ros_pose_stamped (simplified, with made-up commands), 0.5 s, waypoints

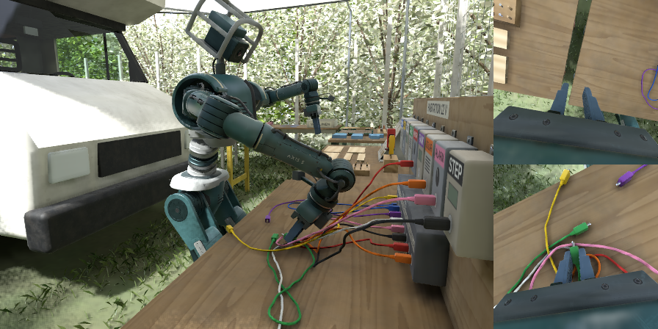R 381 -385 32, -55 15 -82, 24 97 1, 14. L 338 373 231, 20 0 -98, -1 -100 0, 28. Base. Camera 550 -1180 368, -33 93 -18, 94 34 -2
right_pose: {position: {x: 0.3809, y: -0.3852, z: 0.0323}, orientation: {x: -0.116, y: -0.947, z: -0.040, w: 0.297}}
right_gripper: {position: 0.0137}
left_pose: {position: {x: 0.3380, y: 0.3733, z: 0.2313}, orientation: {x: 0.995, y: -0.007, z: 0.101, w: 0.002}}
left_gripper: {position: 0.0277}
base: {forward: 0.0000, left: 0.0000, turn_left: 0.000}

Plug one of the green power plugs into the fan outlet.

right_pose: {position: {x: 0.3610, y: -0.3453, z: 0.0761}, orientation: {x: -0.111, y: -0.947, z: -0.039, w: 0.297}}
right_gripper: {position: 0.0000}
left_pose: {position: {x: 0.3386, y: 0.3726, z: 0.2311}, orientation: {x: 0.995, y: -0.007, z: 0.101, w: 0.001}}
base: {forward: 0.0000, left: -0.0003, turn_left: 0.000}
